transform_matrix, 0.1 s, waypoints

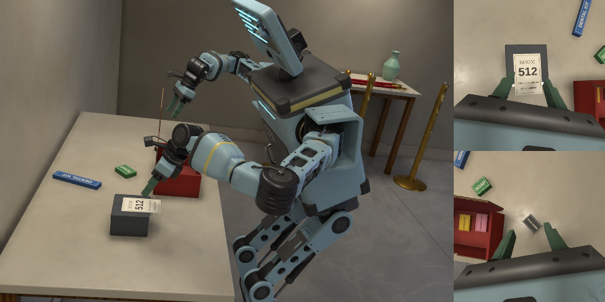R 423 -362 974, 42 7 -90, 17 -99 0, 59. L 567 196 945, 44 -18 -88, -38 -93 1, 59. Base. Camera 732 1368 1627, -28 -87 -41, -96 25 15
right matrix: 0.890 0.166 0.424 0.423 0.149 -0.986 0.074 -0.362 0.431 -0.002 -0.903 0.974; gripper: 0.059
left matrix: 0.818 -0.377 0.436 0.567 -0.329 -0.926 -0.184 0.196 0.473 0.007 -0.881 0.945; gripper: 0.059
base: 0.000 0.000 0.000

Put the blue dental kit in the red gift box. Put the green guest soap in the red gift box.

right matrix: 0.890 0.166 0.424 0.423 0.149 -0.986 0.073 -0.362 0.430 -0.002 -0.903 0.974
left matrix: 0.817 -0.374 0.439 0.567 -0.327 -0.927 -0.181 0.196 0.475 0.004 -0.880 0.945
base: 0.025 -0.008 -0.024
